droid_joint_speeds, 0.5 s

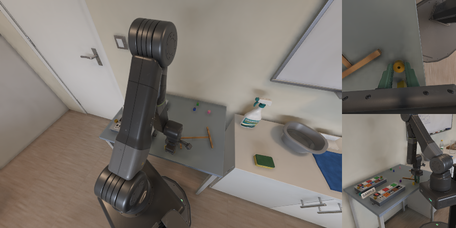R joints 67 48 125 2 8 -90, 110 -284 18, 0 1 -100, -36 93 0, 23. Torso joints 479. Base. Head -43 50. Camera -114 -55 737, 47 -44 -76, -69 -73 0

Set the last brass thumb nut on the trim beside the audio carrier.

[-0.06, -0.14, 0.01, -0.02, 0.13, -0.03, 0.89, 0.000, 0.000, 0.000, 0.000, 0.00, 0.00]
